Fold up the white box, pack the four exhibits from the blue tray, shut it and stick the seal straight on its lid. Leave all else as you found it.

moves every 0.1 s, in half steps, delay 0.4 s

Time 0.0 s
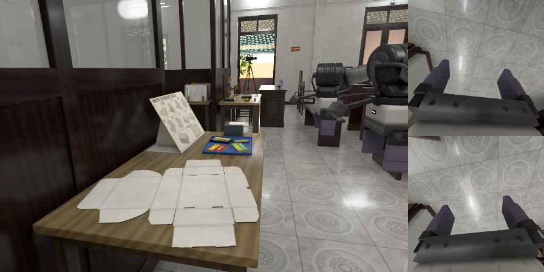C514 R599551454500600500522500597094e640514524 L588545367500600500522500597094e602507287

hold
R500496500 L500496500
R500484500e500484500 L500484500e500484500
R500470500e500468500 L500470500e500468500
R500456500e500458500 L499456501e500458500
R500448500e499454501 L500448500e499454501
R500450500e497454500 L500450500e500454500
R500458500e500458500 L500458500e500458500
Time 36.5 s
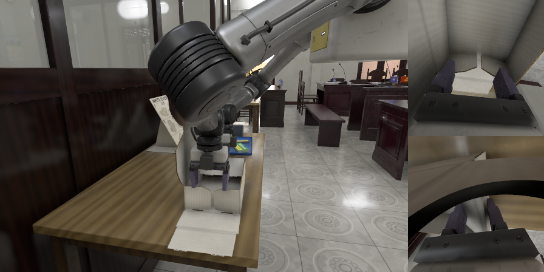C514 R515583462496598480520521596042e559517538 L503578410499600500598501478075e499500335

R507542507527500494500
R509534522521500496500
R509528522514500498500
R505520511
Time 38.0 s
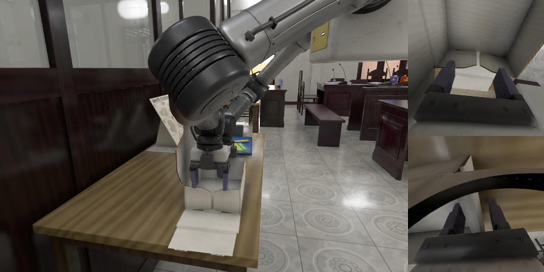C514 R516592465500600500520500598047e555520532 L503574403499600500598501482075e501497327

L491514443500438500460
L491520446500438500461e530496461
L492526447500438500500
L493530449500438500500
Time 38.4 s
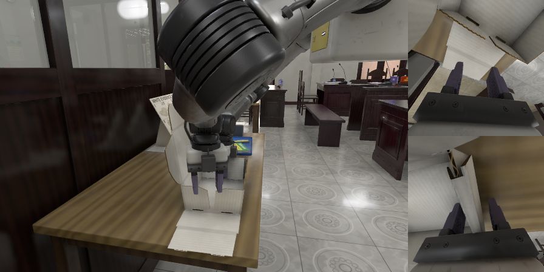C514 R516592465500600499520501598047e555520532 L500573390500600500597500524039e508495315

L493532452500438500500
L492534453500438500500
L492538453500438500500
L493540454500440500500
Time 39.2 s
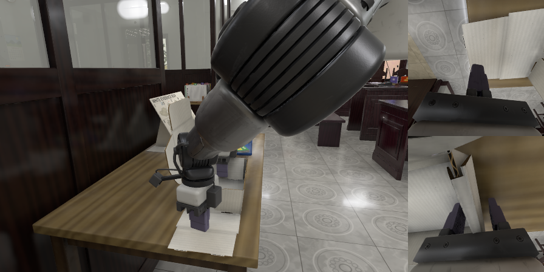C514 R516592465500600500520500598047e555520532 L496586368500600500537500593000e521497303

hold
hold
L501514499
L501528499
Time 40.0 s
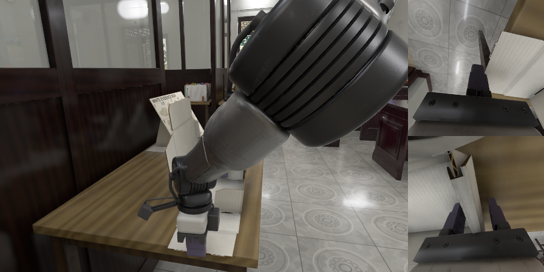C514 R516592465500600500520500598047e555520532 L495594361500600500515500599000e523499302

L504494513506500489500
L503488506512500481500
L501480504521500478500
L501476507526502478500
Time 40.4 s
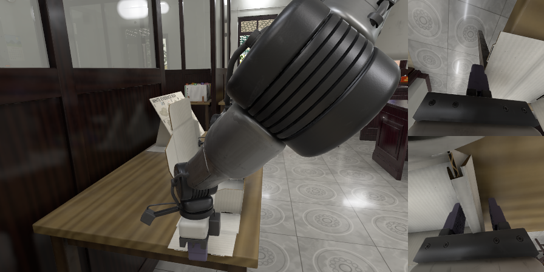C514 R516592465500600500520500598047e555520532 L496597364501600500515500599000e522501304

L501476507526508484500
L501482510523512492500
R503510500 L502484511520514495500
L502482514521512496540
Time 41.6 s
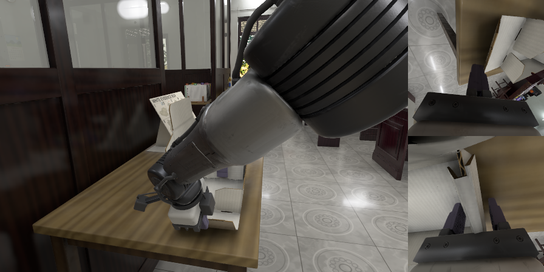C514 R516592465500600500520500598047e555520532 L497581374518588544520453586000e526495297

L516448576490500501540e465506530
L516460581490500501540
L517480580491500503536
L514498574491500503500
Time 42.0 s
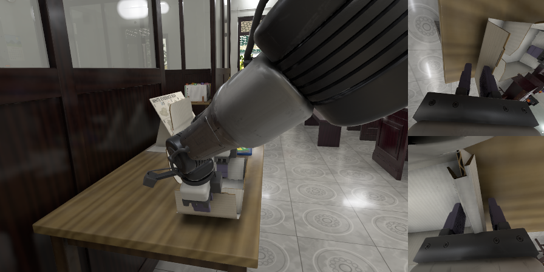C514 R516592465500600500520500598047e555520532 L499570383509589544518455588029e525492296

L513526564
L512550554497500500500
L513562546492500500500
L510560537486500502472
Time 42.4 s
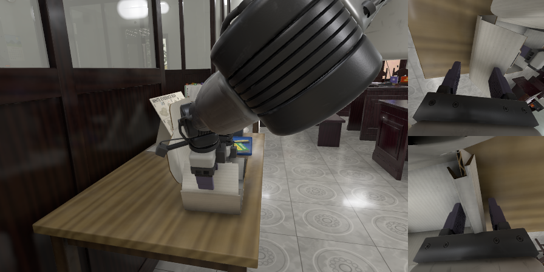C514 R516592465500600500520500598047e555520531 L503565400507592538519462591065e517499307

L505538514
L500512494496500501500
L499502487
L500502492
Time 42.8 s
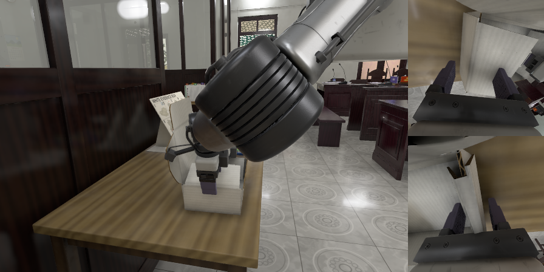C514 R516592465500600500520500598047e555520531 L505577411507595532519467593074e515509319

hold
L501502499500500500484
hold
hold
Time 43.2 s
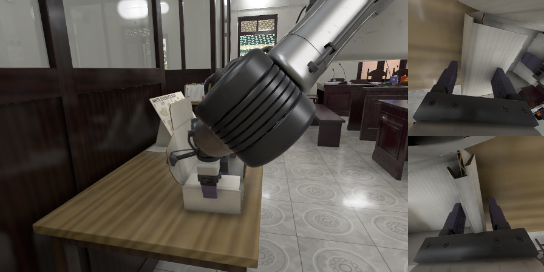C514 R516592465500600500520500598047e555520531 L505578410506595530519469593058e515509319

hold
hold
hold
L503500506e491498505
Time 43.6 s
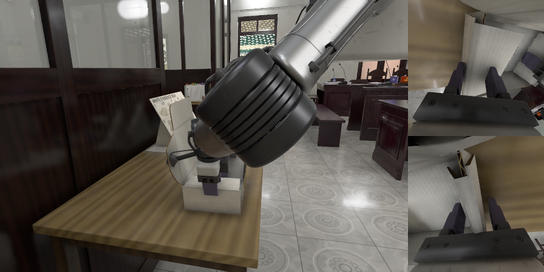C514 R516592465500600500520500598047e555520531 L505578410506595531519469593042e515510319

L504504510497500500500
L502522511489500502500
L501538507480500505500
L503532506484500504500
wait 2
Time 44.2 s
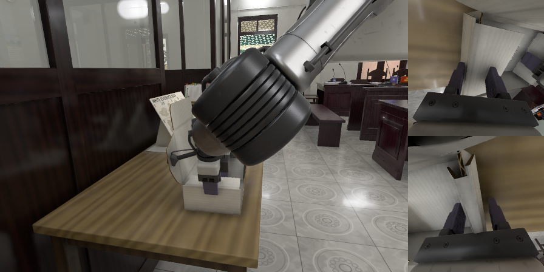C514 R516592465500600500520500598047e555520532 L505579411506596529519471594042e513510322

hold
L504526502486500502500
L503544500472500505505
R504502504 L500540492472500505500
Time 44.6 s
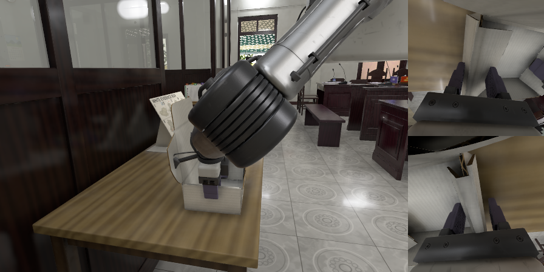C514 R516592465500600500520500598047e555520532 L505583412504598521520479596042e512512325

R504496510e498490510 L498532474477500505500
R505494517 L494516464
R505494526 L494504464
R505496531 L493498466
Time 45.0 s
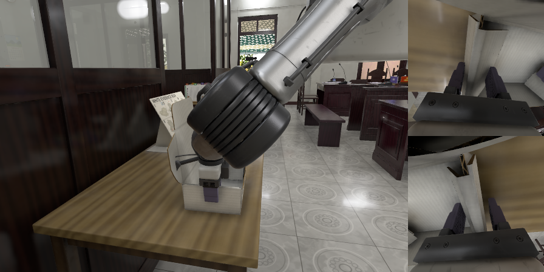C514 R516592465500600500520500598047e555520532 L505587412502599511520489597042e511514330

R506498533 L494498467
R506498533 L493500469
R505498526 L495500474
R501500521
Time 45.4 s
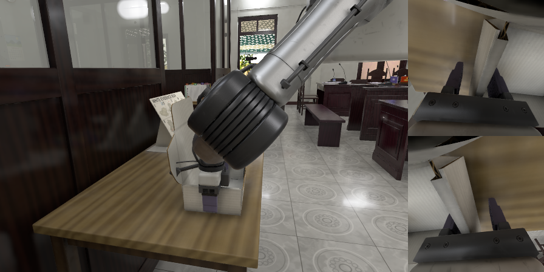C514 R517591468500600499520501598048e557518536 L504591406500600501520499598048e512514329

R501504518
R500510514 L495508489497500500500
R498514507 L497514494
R500516506 L499518496
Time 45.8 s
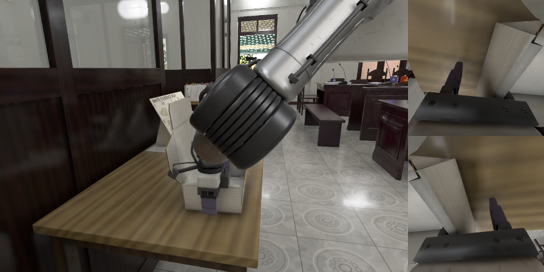C514 R518590471500600499520501598049e558517538 L504590403500600502520498598050e512513327

R501520504 L500520494e498502504
R501524504 L500522494
R501524504 L500524494
R503522506
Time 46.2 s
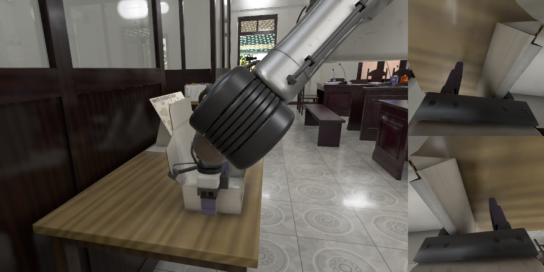C514 R517591471500600500520500598047e558518537 L503591403500600500520500598048e513514328

L502522493
hold
hold
hold
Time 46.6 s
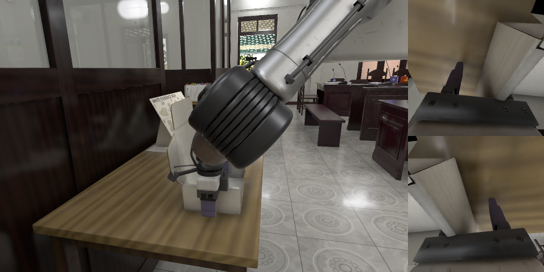C514 R517592471500600498520502598047e558518537 L503592403500600502520498598047e512514328

R503510506 L502510493
R503500506 L500500494
R493500507 L489500497
R478500509 L476500501
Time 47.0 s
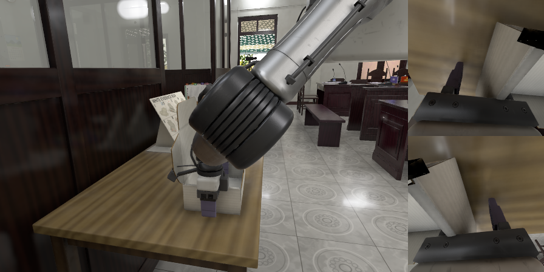C514 R517592471499600498520502598047e559518537 L503592403500600502520498598047e512514328

R461500514 L457500507
R450502517500502500500e476486492 L444502511500502500500
R444502517 L439502511
R444502517 L440502509
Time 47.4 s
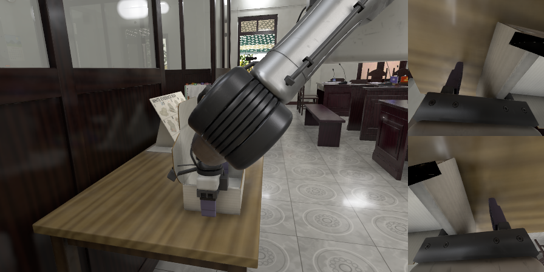C514 R516592472500600500520500598047e557518536 L502592403500600500520499598048e511514329

R447502517500502500500 L442502511
R450502517 L444502511500502500500
R458502514 L453502508e484490523
R469502507 L466502507
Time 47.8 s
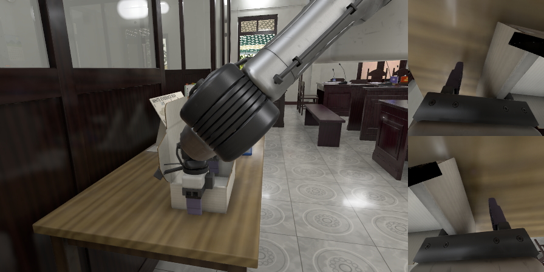C514 R505592474500600500521500598047e552516534 L490592406500600500521500598048e508512334

R481500488 L487500518
R490498471 L502498531
R495500474 L508500526
hold
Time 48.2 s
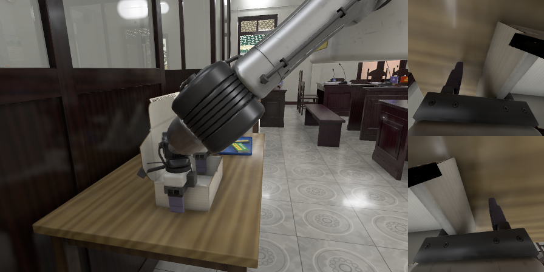C514 R495592477500600500522500598047e548515530 L480592409501600500522500597048e505511339

R499500499
hold
hold
hold
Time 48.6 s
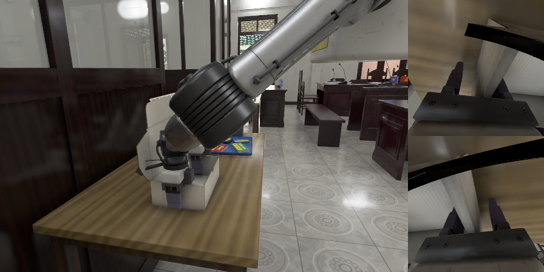C514 R493592473500600500522500598047e546516527 L480592413501600500522500598047e504512343

L499500501
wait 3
R500450500 L499450501
R501400504500500500540e490458539 L497398500500502500493
R503392527500498500540e500448555 L493388496501512501500
R518414552500492500540e519452564 L495406494503526503500
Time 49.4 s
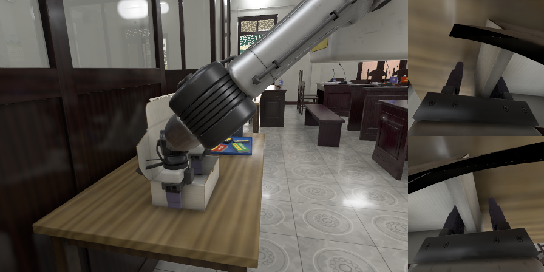C514 R493592473500600500522500598047e546516527 L479592413500600500522500598047e504512343

R536454579500474500540e539456573 L499428493506540503500
R543488599500452500540 L496442490508552506500
R543502605501444499500 L493448484508558506500
R542506606501442499500 L492448483510560505500e495456466
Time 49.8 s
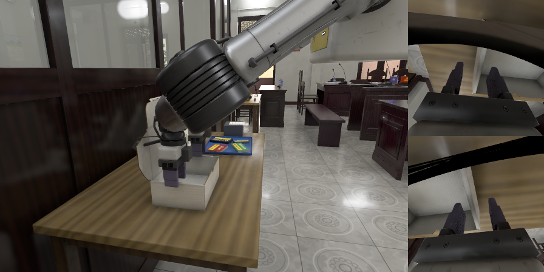C514 R495571478500600500519500598047e547506538 L478570413499600502531499595042e500502336

R536510606500442500500 L491452484510560505500e497458467
R530510609500440500500 L491452484508558506500e498460469
R526512610500440500500 L491452484508558506500
R520512610500442500500 L489450483510558505500
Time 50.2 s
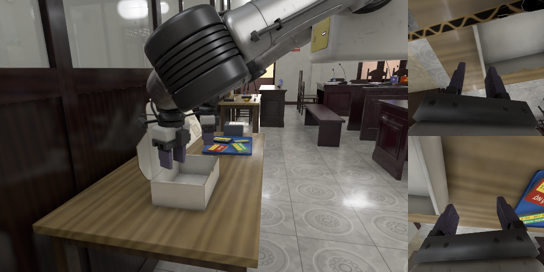C514 R504570500500600500480500598084e559497554 L477558410497600509568495574040e499493328

R520512610501442499500 L484454485510558505500
R519512611501442499500 L475458491508560506500
R520514612500440500500 L462468497510560507500
R519512603501444501500 L452480504508556506500
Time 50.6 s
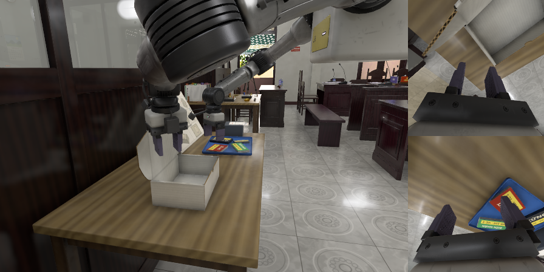C514 R510573524500600499440500580087e572490563 L475547406499599517593495537040e499485321

R512508563501466501500 L437492509507546504500
R504502521e500492503 L427496513506534503500
R497500500500498500500 L449496507503518503500
L483498502
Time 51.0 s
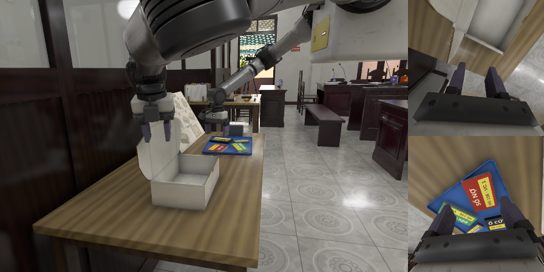C514 R515575548500600500412500547087e580485568 L467540405503597523600498493040e498481321

L501502501500500500500
L503502500
R499504499
R499526490
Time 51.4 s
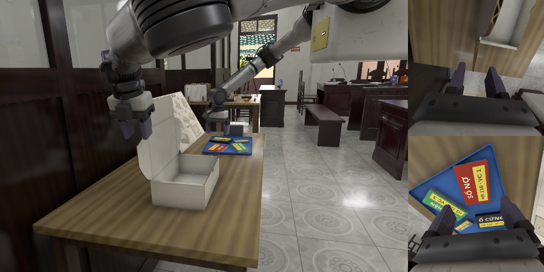C514 R515576550500600500409500542087e580484568 L457539407506597525597500478040e495481326

R499550484
R499562484
R499562490
R500558497
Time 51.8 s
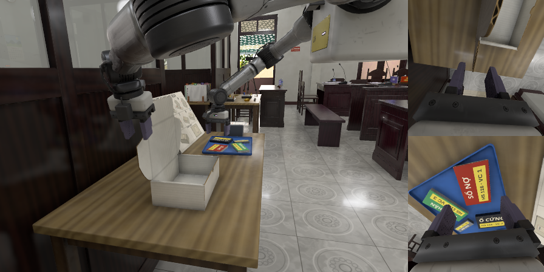C514 R515577550500600500410500543087e580484568 L457539407506597525597500478040e495481326

R500548500
R500528500
hold
R500500500
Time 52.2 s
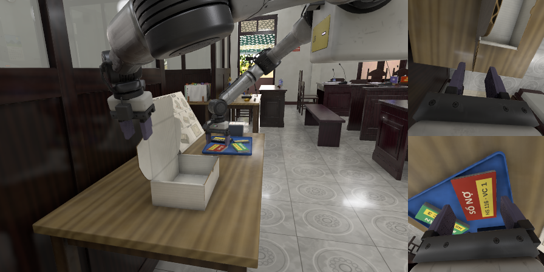C514 R515591547500600500410500543087e575493563 L457539407506597525597500478040e495481326

R500500500501500499481
hold
hold
hold
